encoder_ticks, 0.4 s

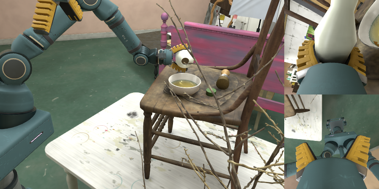R joints -51 19 -4 84 -12 92 48, 388 63 1387, 0 0 -100, 0 -100 0, 87. L joints 50 35 -1 97 135 58 -62, 576 627 1122, 97 25 0, 7 -26 -96, 68. Torso joints 189. Camera 795 -437 1557, -32 80 -50, 93 37 -1
1468,2266,2003,3006,1909,3090,2597,87,2613,2446,2035,3155,3586,2709,1347,68,189

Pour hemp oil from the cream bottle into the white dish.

1469,2265,2003,3007,1909,3090,2597,87,2605,2445,2028,3161,3592,2716,1310,59,189
